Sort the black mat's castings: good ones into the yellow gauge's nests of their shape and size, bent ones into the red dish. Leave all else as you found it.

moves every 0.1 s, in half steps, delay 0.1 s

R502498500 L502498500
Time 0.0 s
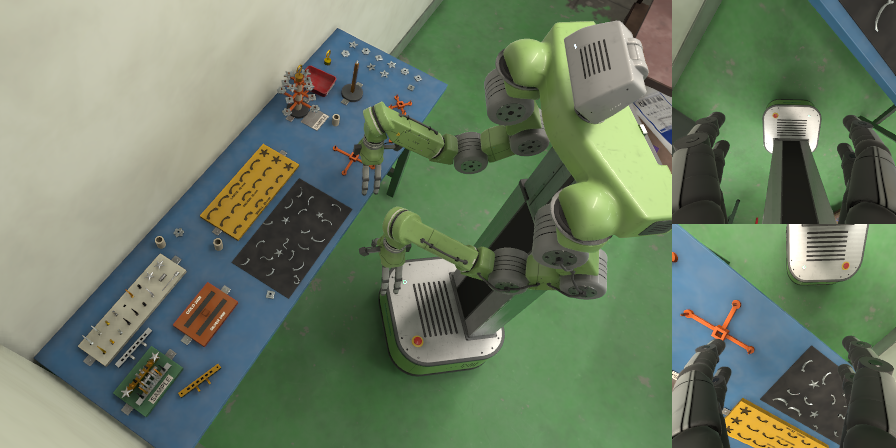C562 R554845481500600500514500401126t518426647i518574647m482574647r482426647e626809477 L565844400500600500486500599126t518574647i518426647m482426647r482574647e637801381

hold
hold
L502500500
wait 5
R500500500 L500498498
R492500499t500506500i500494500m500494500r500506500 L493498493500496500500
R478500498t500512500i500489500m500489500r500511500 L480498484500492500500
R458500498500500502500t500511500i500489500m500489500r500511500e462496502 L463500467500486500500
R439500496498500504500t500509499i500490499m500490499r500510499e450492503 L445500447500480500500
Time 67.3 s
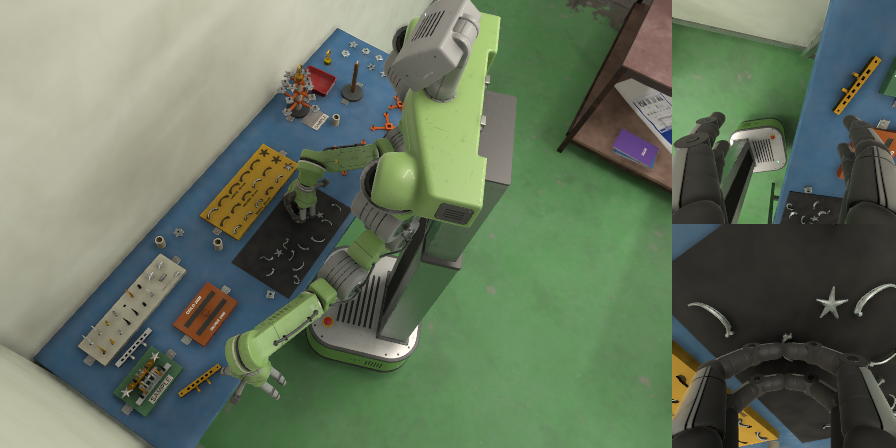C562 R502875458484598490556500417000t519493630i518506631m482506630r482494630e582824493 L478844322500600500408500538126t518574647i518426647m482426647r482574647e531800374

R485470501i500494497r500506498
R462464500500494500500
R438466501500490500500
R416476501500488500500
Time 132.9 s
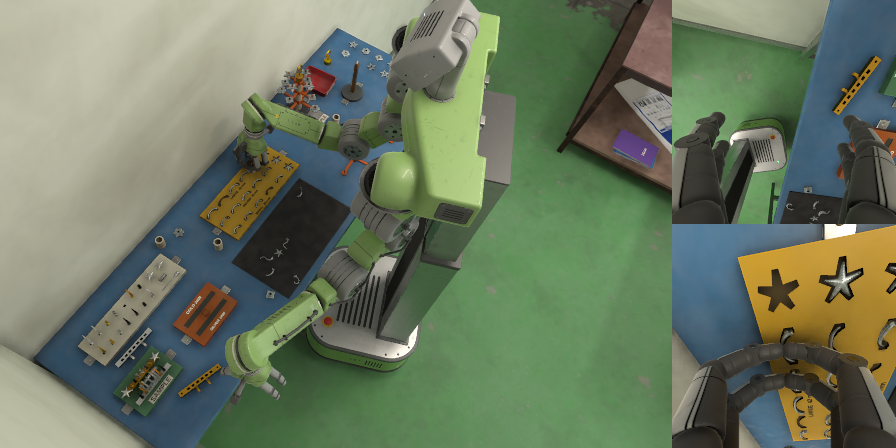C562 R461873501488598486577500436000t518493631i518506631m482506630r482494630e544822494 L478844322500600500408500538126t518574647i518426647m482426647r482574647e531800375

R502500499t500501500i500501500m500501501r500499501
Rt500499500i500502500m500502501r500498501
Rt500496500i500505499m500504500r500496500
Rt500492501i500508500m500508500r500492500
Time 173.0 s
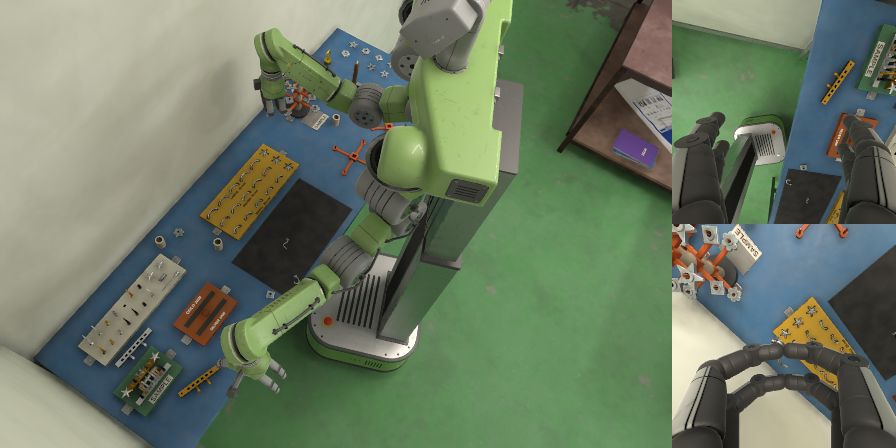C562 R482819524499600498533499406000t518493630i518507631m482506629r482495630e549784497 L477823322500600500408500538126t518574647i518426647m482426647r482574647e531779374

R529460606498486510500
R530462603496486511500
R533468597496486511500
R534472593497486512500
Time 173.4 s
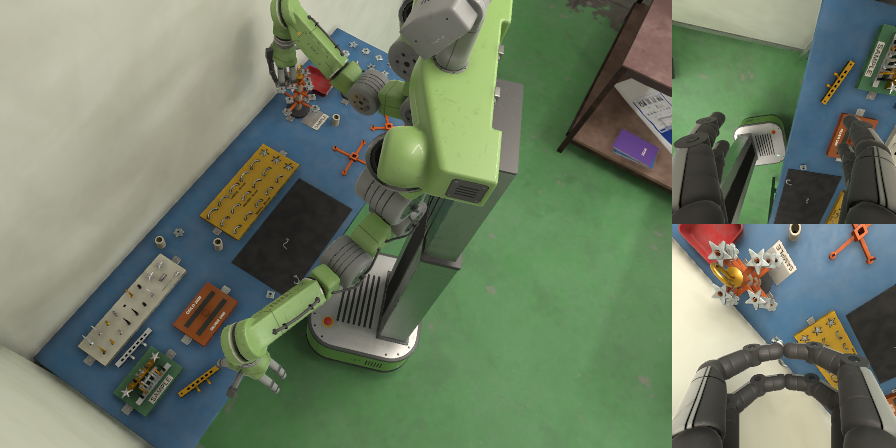C562 R487812545492600495542499409000t518493630i518507631m482506629r482495630e549778505 L477823322500600500408500538126t518574647i518426647m482426647r482574647e531779374

R535478587496484511500
R536482585496484511500
R538488579496484511500
R539496577494486512500
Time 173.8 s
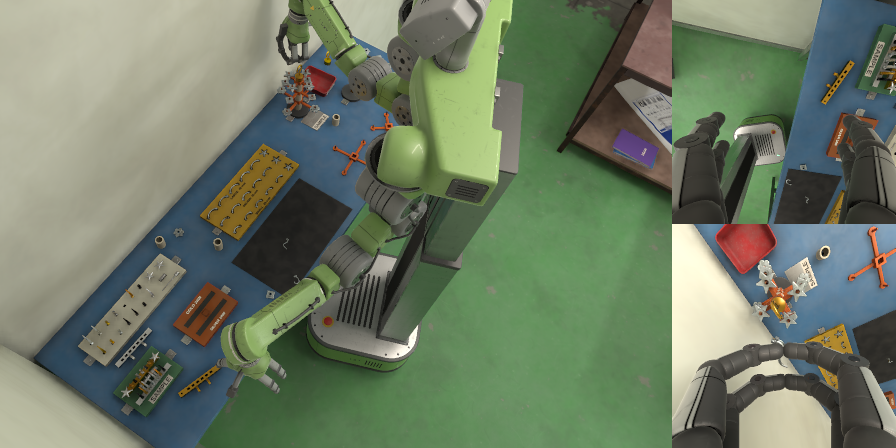C562 R494808562484598490552500415000t518493630i518507631m482506629r482495630e550774513 L477823322500600500408500538126t518574647i518426647m482426647r482574647e531779374

R539504577495484509500
R540512574495482509500
R538522566496482506500
R538530560498482505500
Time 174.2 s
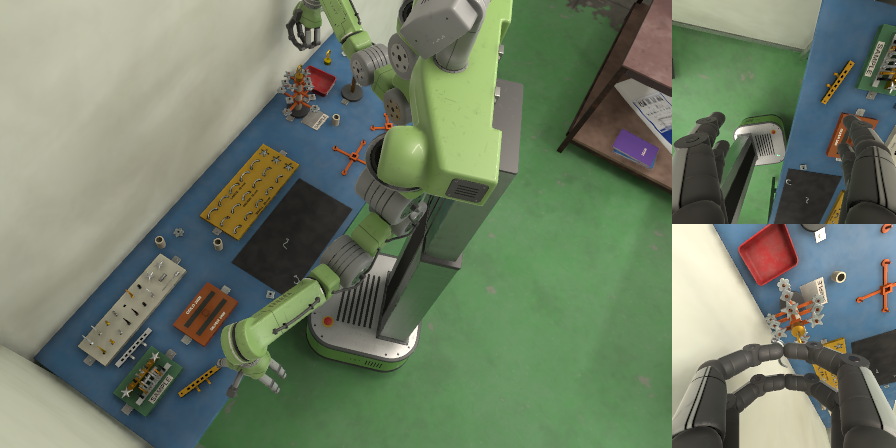C562 R502811577480597483562499422000t518493630i518507631m482506629r482495630e550772523 L478823322500600500408500538126t518574647i518426647m482426647r482574647e531779374

R534536552499484503500
R533542546499484503500 L502500499
R529548537501484502500
R526552530502484499500
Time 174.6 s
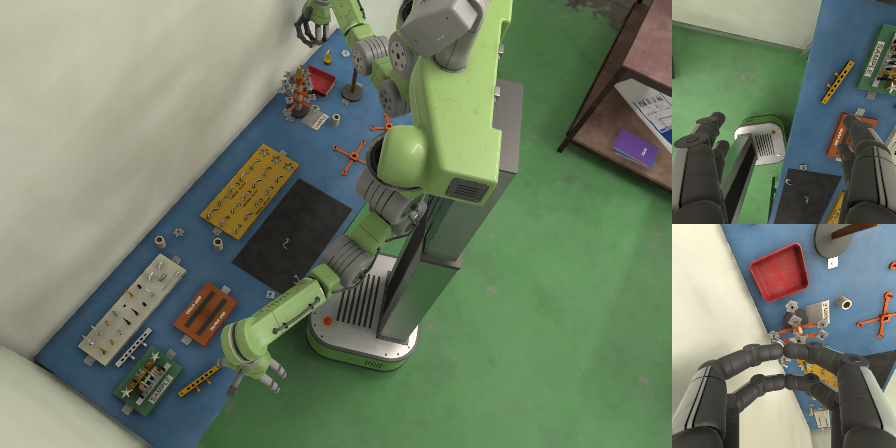C562 R508820587481596479572499430000t518493630i518507631m482506629r482495630e551773531 L477823322500600500408500538126t518574647i518426647m482426647r482574647e531779374

R521556525504484498500e502490514 Le500502500
R519556522504486498500
R517556516504488498500
R517560512505488497500
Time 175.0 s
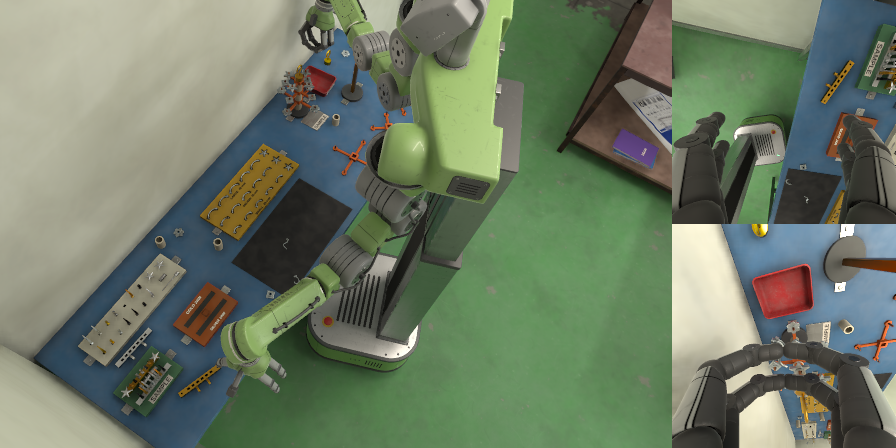C562 R512832592484596478579499438000t518493630i518507631m482506629r482495630e551772534 L478823322500600500408500538126t518574647i518426647m482426647r482574647e531779374

R514558511506486499500
R514560511505488497500
R511560508505488497500
R510560506505488497500
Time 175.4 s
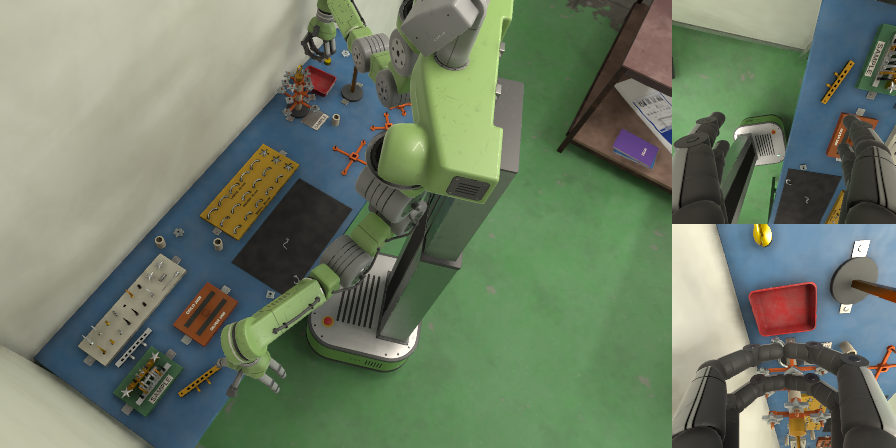C562 R514844594488597480584499445000t518493630i518507631m482506629r482495630e551776536 L478823322500600500408500538126t518574647i518426647m482426647r482574647e531779374

R509560505504490500500
R509558505504492500500
R508556503505492497500
R505550502504492498500
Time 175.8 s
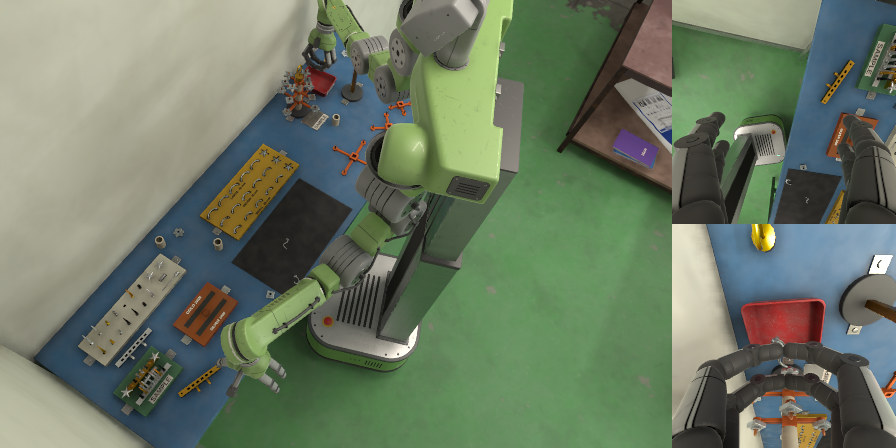C562 R516857595490598481587499451000t518493630i518507631m482506629r482495630e550779537 L478823322500600500408500538126t518574647i518426647m482426647r482574647e531779374

R505542502
R504532500503498501500
R504520500
R502512499
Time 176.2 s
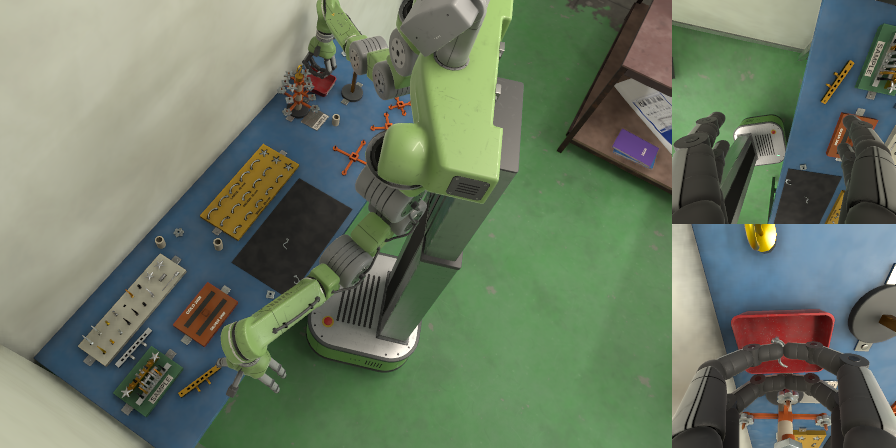C562 R517864596491598482589500454000t518493630i518507631m482506629r482495630e550781538 L477823322500600500408500538126t518574647i518426647m482426647r482574647e531779374

hold
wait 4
R501498497
hold
hold
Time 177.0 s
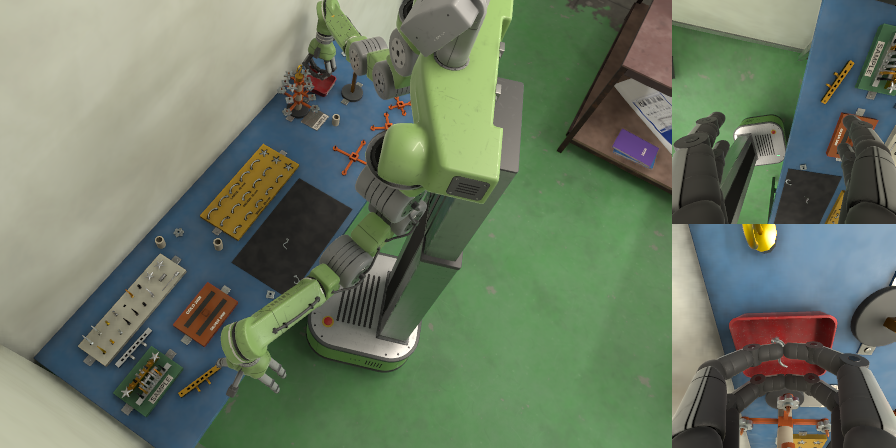C562 R516865596491598483589500454000t518493630i518507631m482506629r482495630e550781538 L478823322500600500408500538126t518574647i518426647m482426647r482574647e531779374

R501498497
hold
R502500499
R504506500
R505514502
R504524503
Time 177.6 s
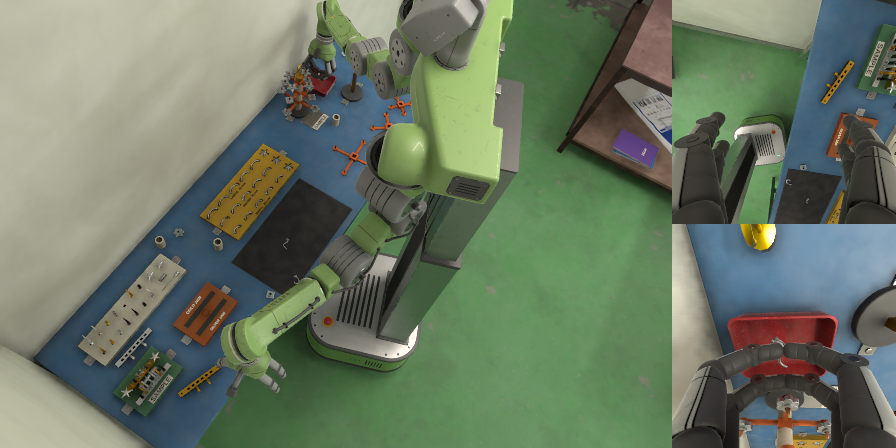C562 R517866596491598483589500454000t518493630i518507631m482506629r482495630e550781539 L478823322500600500408500538126t518574647i518426647m482426647r482574647e531779374

R504532503
R502534499
R502528499
R501520497
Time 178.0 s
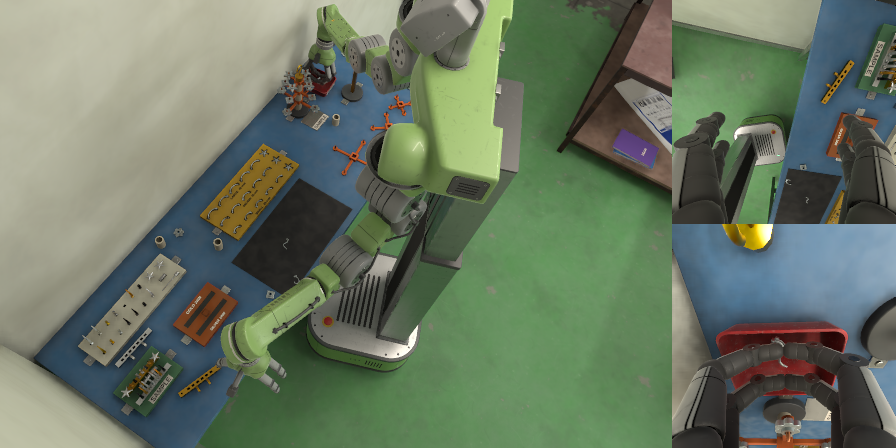C562 R517873596491598482589500454000t518493630i518507631m482506629r482495630e549781541 L477823322500600500408500538126t518574647i518426647m482426647r482574647e531779374

R501512497t500505497i500490493m500491495r500508495
R502504499t500502499i500496498m500497499r500503499
Rt500499500i500501500m500501500r500499500
Rt500498500
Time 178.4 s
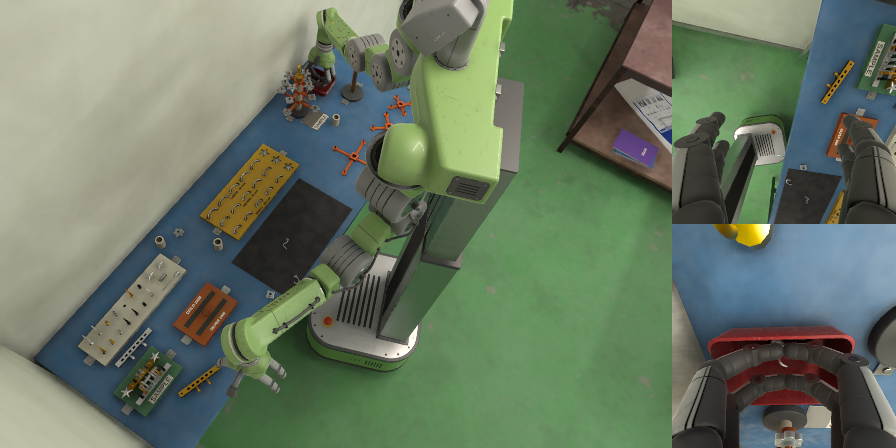C562 R517875596491598483589500454000t518492630i518507631m482507630r482494630e549782542 L478823322500600500408500538126t518574647i518426647m482426647r482574647e531779374

Rt500498500i500502500m500502500r500498500
Rt500495500i500506500m500505500r500495500
Rt500495500i500507500m500506500r500493500
hold
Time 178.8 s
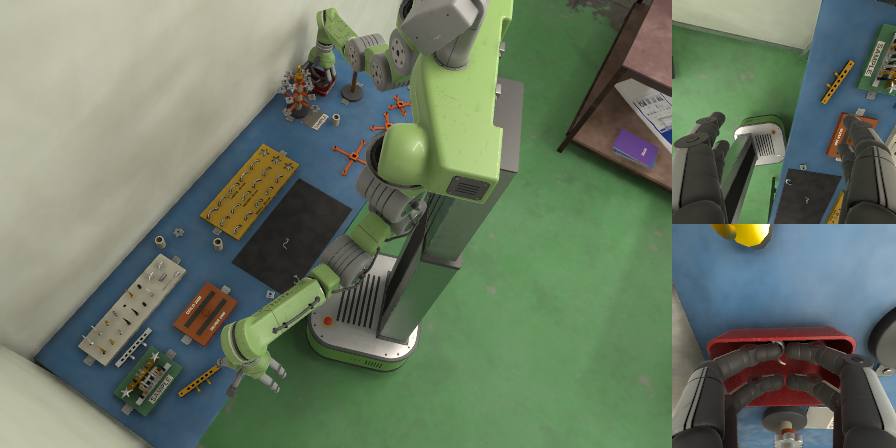C562 R517875596491598483589500454008t518488630i518512631m482511630r482489630e549782542 L477823322500600500408500538126t518574647i518426647m482426647r482574647e531779374

Rm500503501
hold
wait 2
R501492497
R501484497
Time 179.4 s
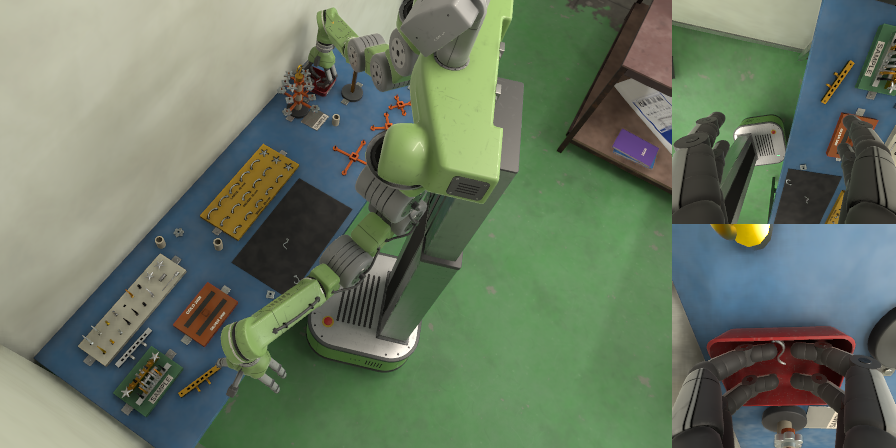C562 R517875596491598483589500454012t518486630i518515631m482514631r482486630e549782541 L478823322500600500408500538126t518574647i518426647m482426647r482574647e531779374

R501470497
R501458497
R498446496500502500500
R497440495498502501500
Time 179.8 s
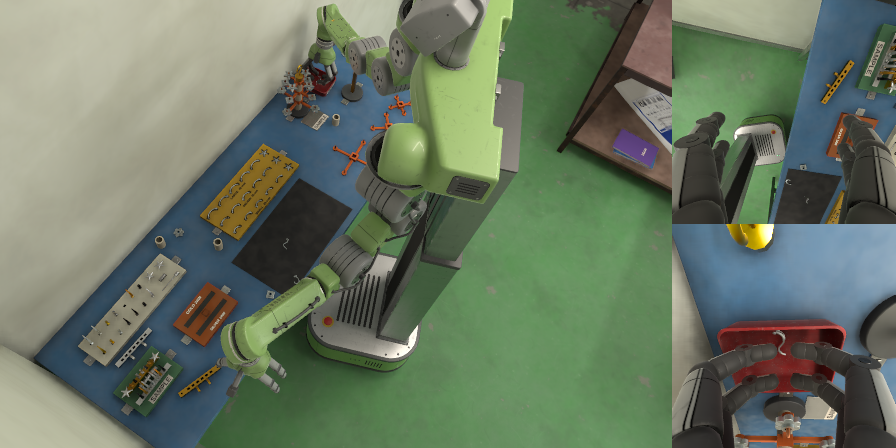C562 R517868596491598483589500454012t518486630i518515631m482514631r482486630e550782538 L478823322500600500408500538126t518574647i518426647m482426647r482574647e531779374

R497438495496504502500
R497438493496504500500
R496438491496504500500
R493436490496504502500
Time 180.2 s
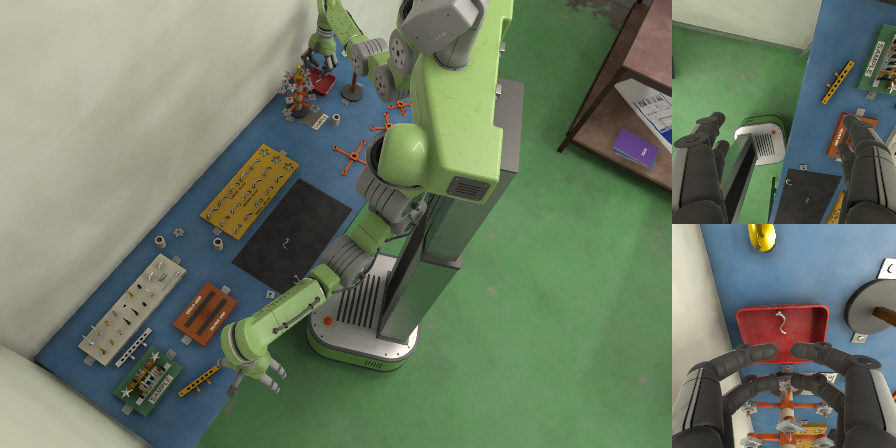C562 R516856595490598482587500451012t518486630i518515631m482514631r482486630e551780536 L478823322500600500408500538126t518574647i518426647m482426647r482574647e531779374

R493438490496506502500
R493438490496506502500
R492438488496506502500
R490438485495506503500
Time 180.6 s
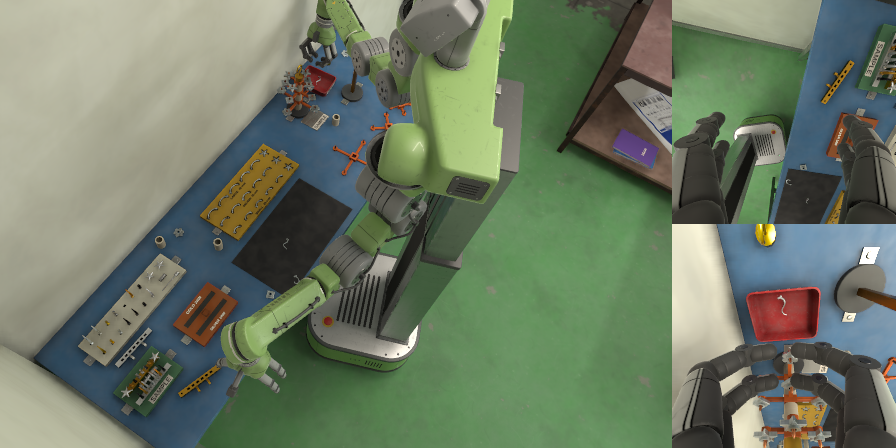C562 R514843593488597481585500448012t518486630i518515631m482514631r482486630e551777534 L478823322500600500408500538126t518574647i518426647m482426647r482574647e531779374

R488438484495508503500
R487438482496508502500
R486440480496508502500
R485440478496508502500
